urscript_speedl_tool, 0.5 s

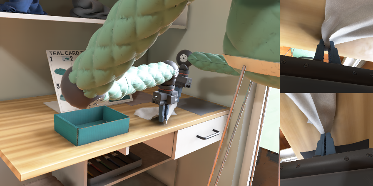R 209 362 1324, -12 99 -10, -64 0 77, 2. L 128 394 1112, 0 100 0, 74 0 67, 12. Base. Camera 1221, 2 25 97, 100 -7 0

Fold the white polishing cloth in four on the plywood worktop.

speedl(in_tool([0.000, 0.000, 0.000, 0.00, 0.00, 0.00]), a=5) # right
rq_move(255) # right
speedl(in_tool([-0.004, -0.001, 0.015, 0.00, 0.00, 0.00]), a=5) # left
rq_move(175) # left
set_base([0.000, 0.000, 0.000])
